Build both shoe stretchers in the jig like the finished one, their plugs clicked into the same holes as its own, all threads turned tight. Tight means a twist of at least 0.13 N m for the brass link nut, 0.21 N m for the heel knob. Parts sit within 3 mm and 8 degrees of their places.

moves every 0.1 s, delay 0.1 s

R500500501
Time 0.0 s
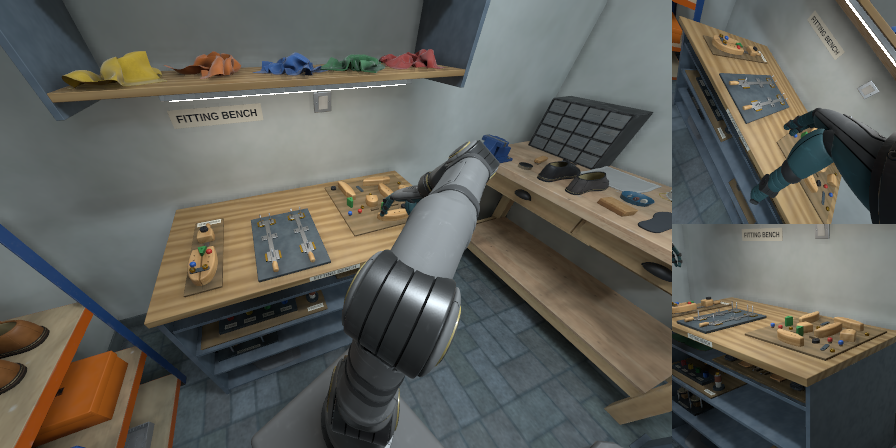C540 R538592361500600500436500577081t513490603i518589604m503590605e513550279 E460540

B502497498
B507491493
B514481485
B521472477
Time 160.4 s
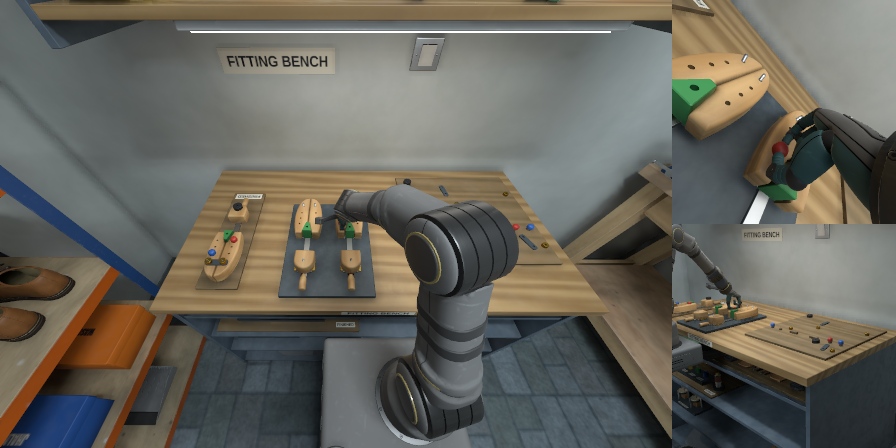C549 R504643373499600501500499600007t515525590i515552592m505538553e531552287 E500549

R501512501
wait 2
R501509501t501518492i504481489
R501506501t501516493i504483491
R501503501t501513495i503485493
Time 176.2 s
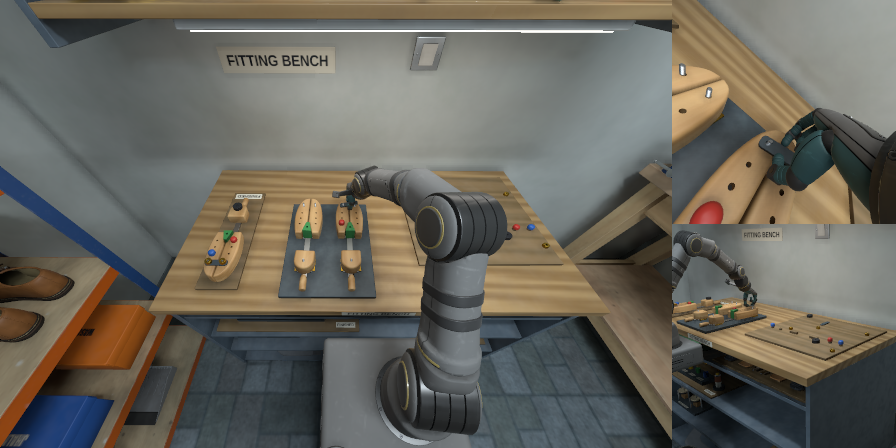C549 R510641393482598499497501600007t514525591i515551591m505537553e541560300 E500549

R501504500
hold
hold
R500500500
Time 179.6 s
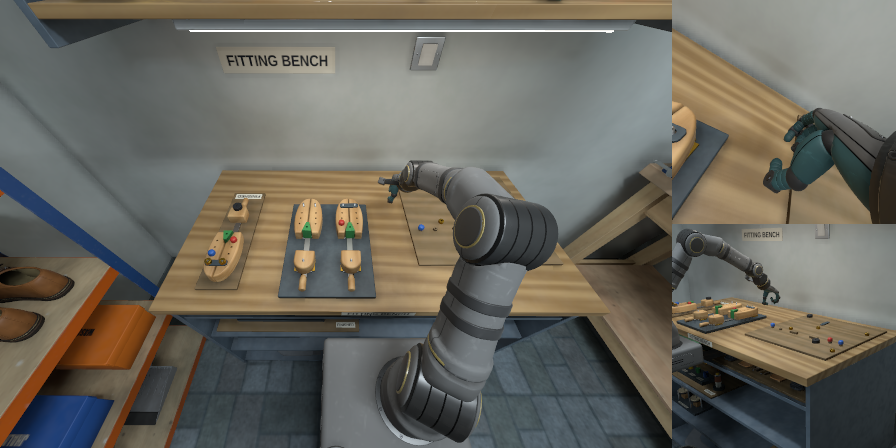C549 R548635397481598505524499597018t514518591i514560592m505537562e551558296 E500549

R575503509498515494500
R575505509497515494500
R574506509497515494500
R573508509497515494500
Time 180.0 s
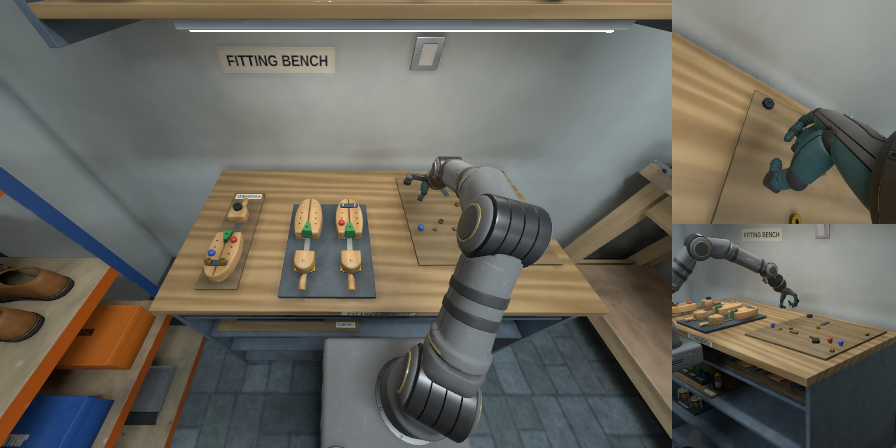C549 R575636400489599504542500591018t514518591i514560592m505537562e555562300 E500549

R573511509497515494500
R570514508497514494500
R561518507497512495500
R547519505498509496500
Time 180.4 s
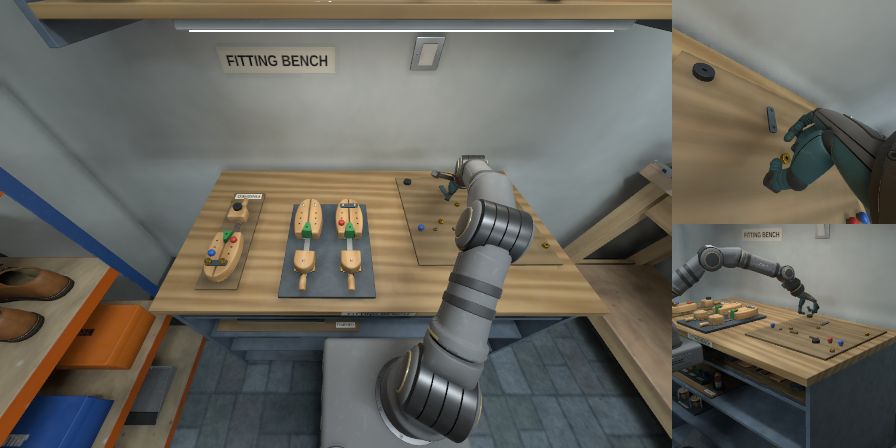C549 R602640403497600501558501581018t514518591i514560592m505537562e561573308 E500549

R530519504499506497500
R516515502
hold
R501503500500501500500
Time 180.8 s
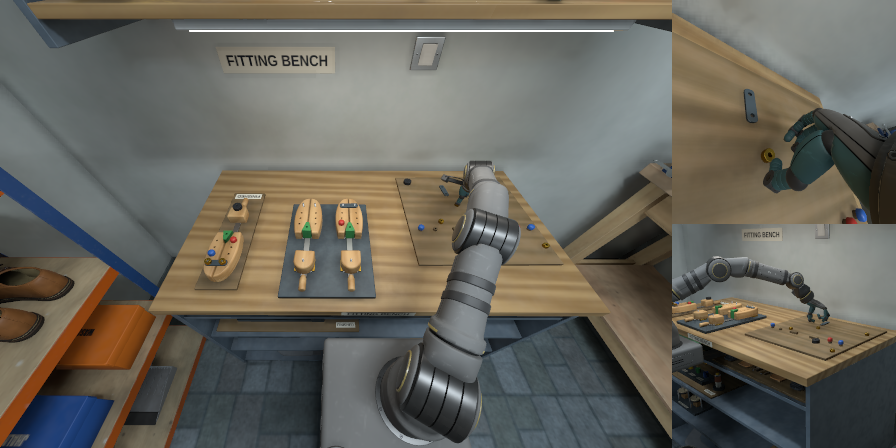C549 R613647404500600500564500577018t514518591i514560592m505537562e565583313 E500549

R500500500
hold
hold
R499504500
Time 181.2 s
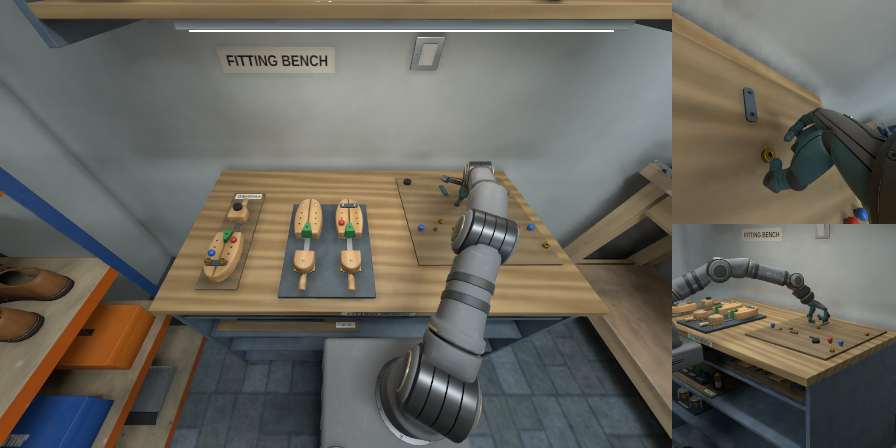C549 R613647404500600499564501576018t514518591i514560592m505537562e565584313 E500549

R499509500501500500500
R499513500
R499514500
R500512500
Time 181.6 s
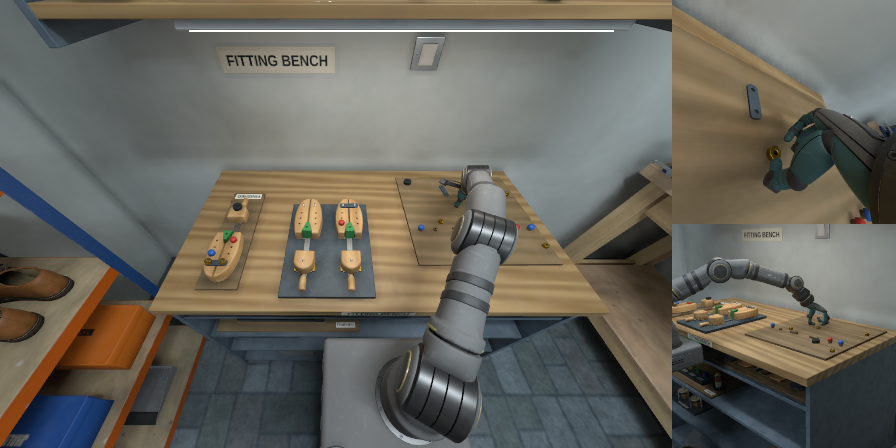C549 R612651404500600500564500577018t514518591i514560592m505537562e565584313 E500549

R500509500
hold
R500502500
hold
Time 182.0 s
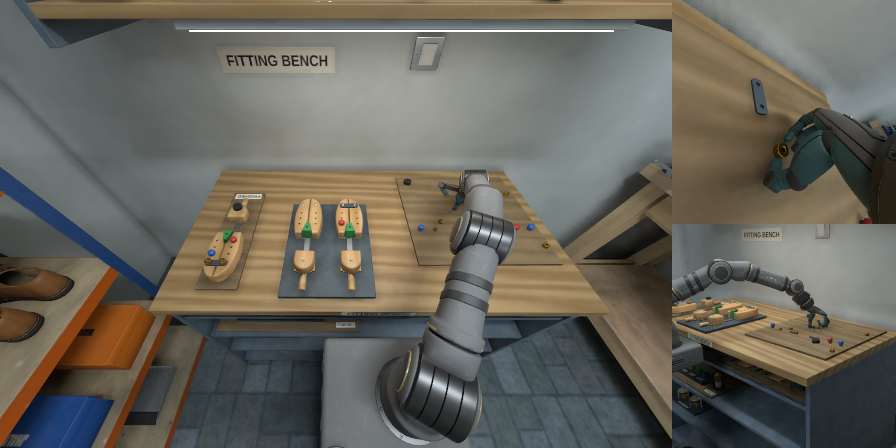C549 R612654404500600500564500577018t514518591i514560592m505537562e565585314 E500549

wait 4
R499499500
hold
hold
hold
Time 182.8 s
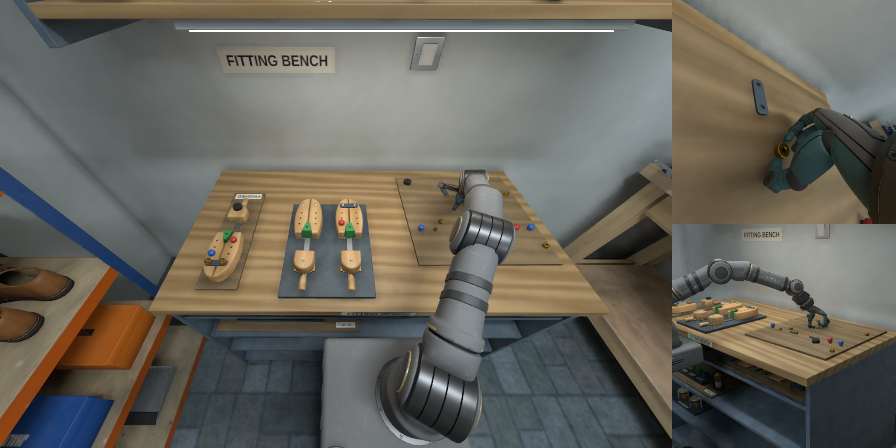C549 R612654404500600500564500576018t514518591i514560592m505537562e565585314 E500549

Rt500503500i500497500
R501500499t500505500i500495500
Ri500495500
Ri501495500
R500497500t501502500i501495500
R500494500t501502500i501495500
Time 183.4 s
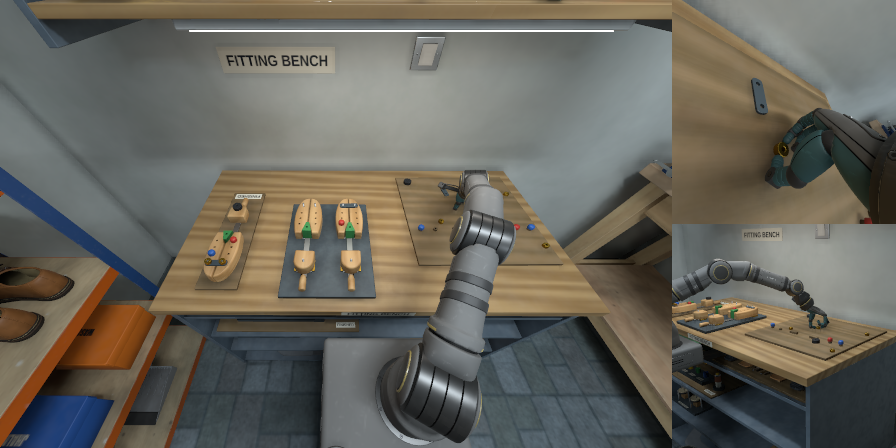C549 R612654404500600500564500577011t514523591i514555592m505537562e565585314 E500549

R498488500500499500500t500503500i500495500
R494483499500497500500t500503500i500495500
R483476498500491500500t499498500i500495500
R469473496500484500500t500501499i500498499e499472483
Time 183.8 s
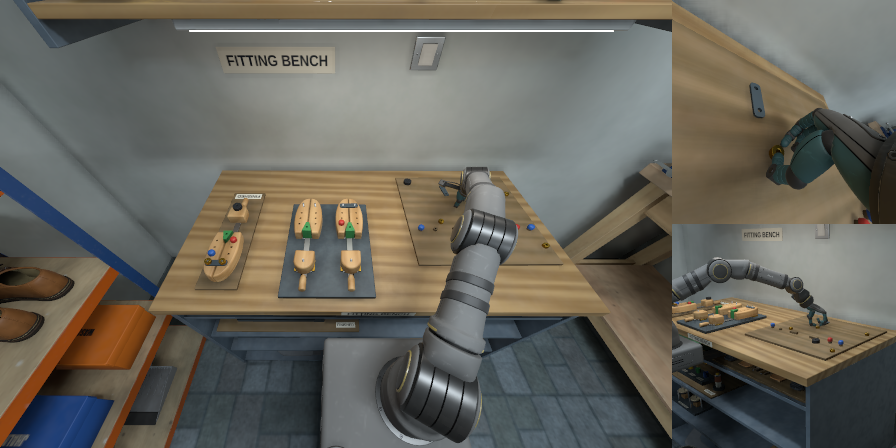C549 R612650404500600500563500577005t515525591i515549592m505537562e565583313 E500549

R451472495500474500500t501504498i501496497m500500498e500466476
R436474493500467500500t500504500i500496500m499500500e501467473
R426478492499462500500t500504500i500496500m500500501
R422482492499460500500t500504501i500498501
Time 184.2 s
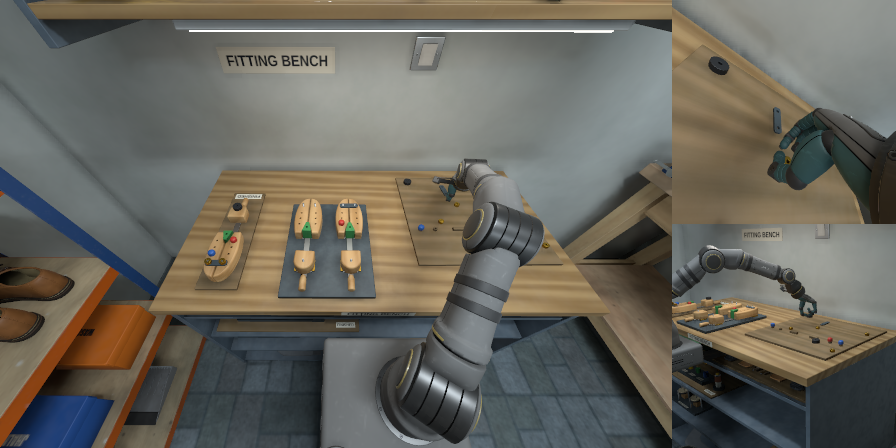C549 R596641402500600500540500592000t515528590i516544591m505537561e564572306 E500549

R421487492499458500500t500504500
R421490492500458501500t500504500
R421493492500458501500t500505500
R421494492500458501500
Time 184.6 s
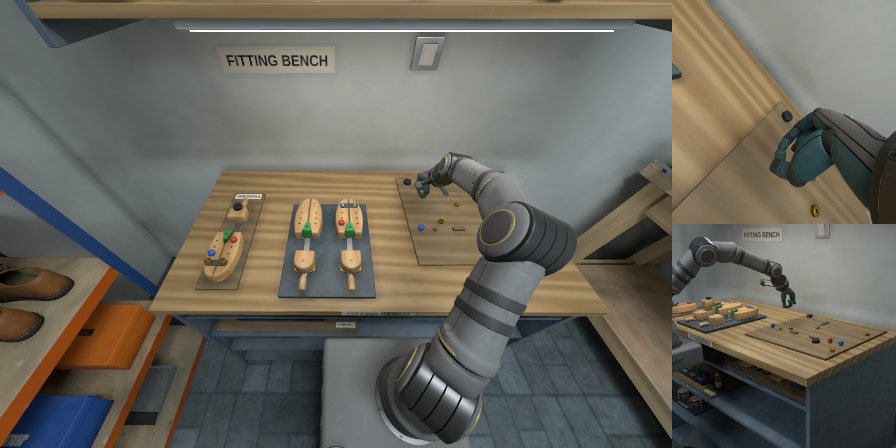C549 R568635399501600500489500599000t515532591i516543592m506537563e565566299 E500549

R421496492499458501500t500500499i500498499
R420498491499458501500t500502498i501496498m500500498
R420500491499459501500m500500497
R422502492500459501500
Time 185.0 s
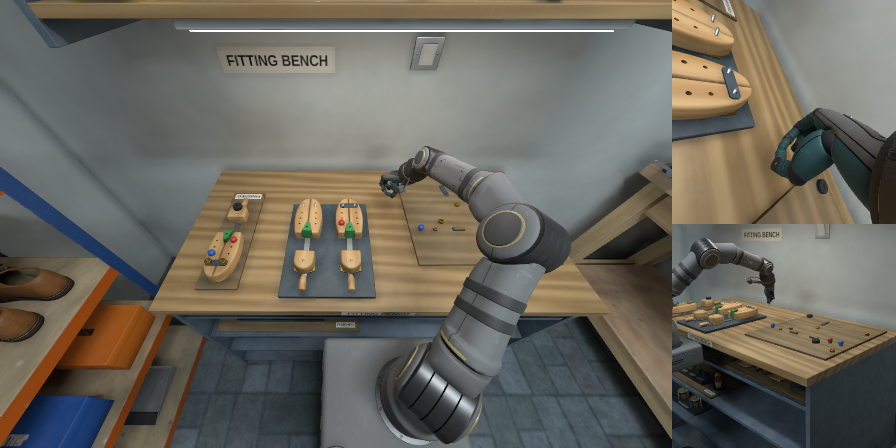C549 R539634396501600500441501581000t515533590i516543592m506537562e566569301 E500549

R429504493500463501500m500500497
R439506494500468501500
R455508495500477500500m500500498
R472508496500485500500
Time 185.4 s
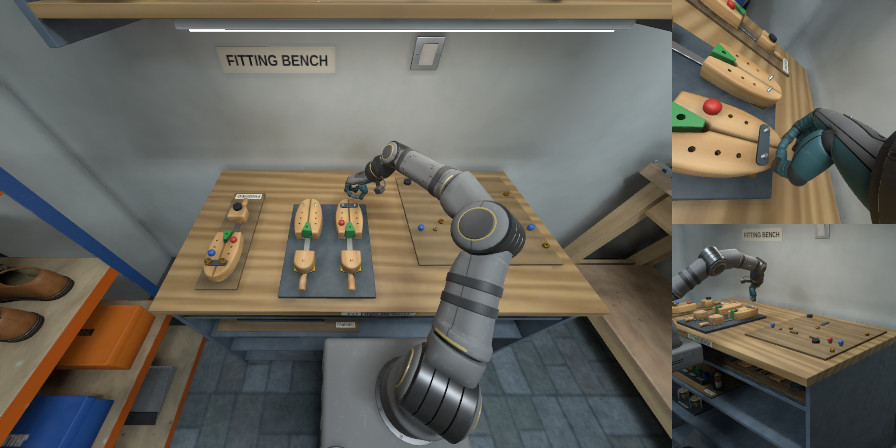C549 R512635394501600500410500544000t514533590i516542592m506537558e560577311 E500549

R487506498
R496502499500497501500t500502499i500498499
hold
hold
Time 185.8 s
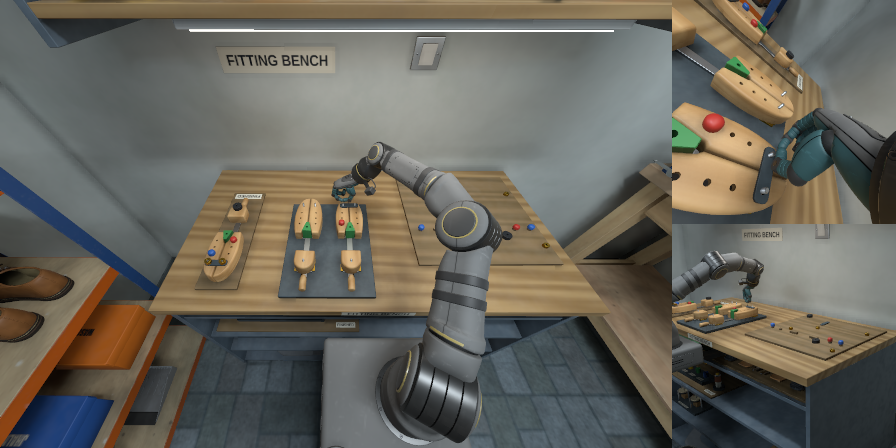C549 R505637393501600500405501531000t514533590i516542592m506537557e557580315 E500549

Rt501501499
Ri501499499
R500497500t500496500i500505500m500500501
R500493500t499487502i498516501m500499503
R500486500t499481501i497522500m500500505
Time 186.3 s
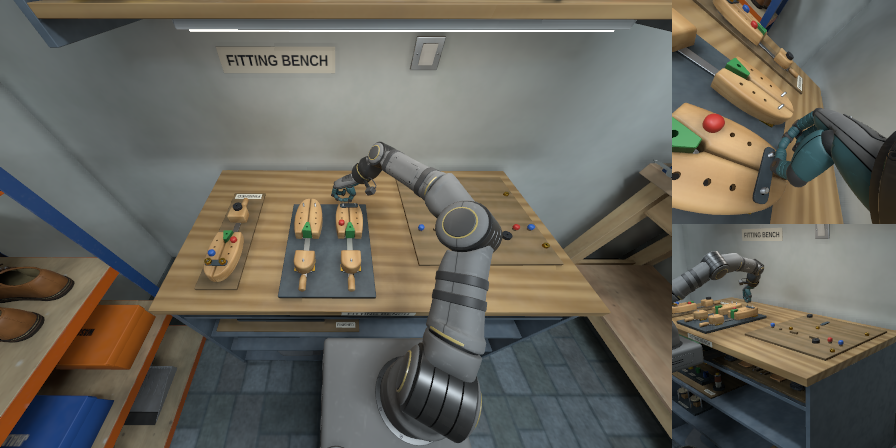C549 R505637393500600500405500531000t515531590i516545592m506537558e557580314 E500549

R500479500t499483501i497518500
R500468500t499491500i498510499
R500461500t499497499
R501464500
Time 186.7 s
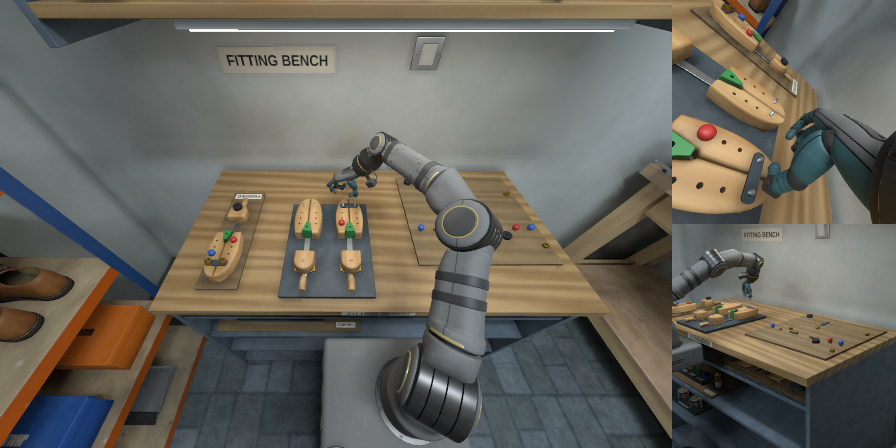C549 R505628393500600500405500531025t513513592i513565592m506537562e556578314 E500549

R501473500t500500499
R501485500
hold
hold
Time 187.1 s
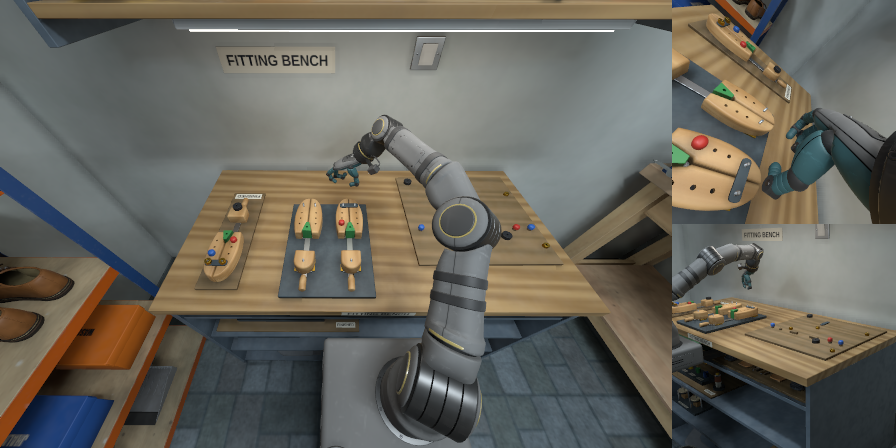C549 R505619393500600500405500531025t513513591i513566591m506537562e554576313 E500549

hold
R506500499500503500500t500502500i500497500
R515501498500507500500t501504500i501495500e512494494
R529502497500513500500i501495500e520488484
R541504496500519500500e524483476
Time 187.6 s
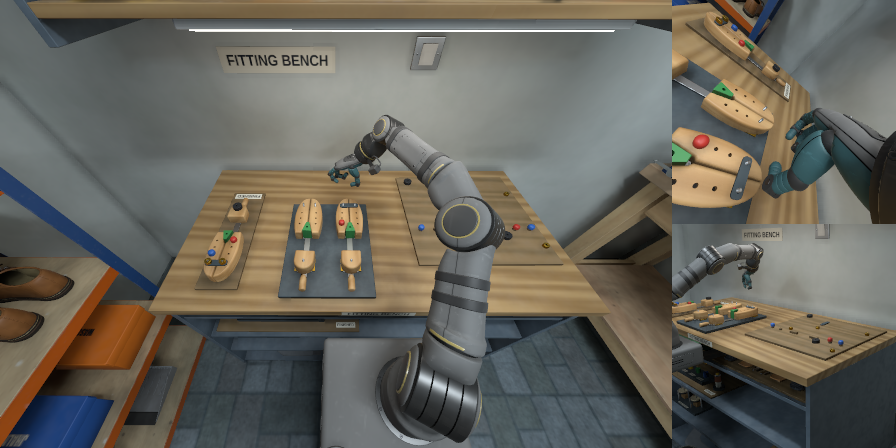C549 R507619393500600500406500535023t513515591i513564592m506537562e556575312 E500549

R556506494500527500500e525477467
R567508492500532500500t499500500e523475462
R574509491500535500500i500497499m500500499e518476461
R575511492500535500500t500499500i500499500m499500500
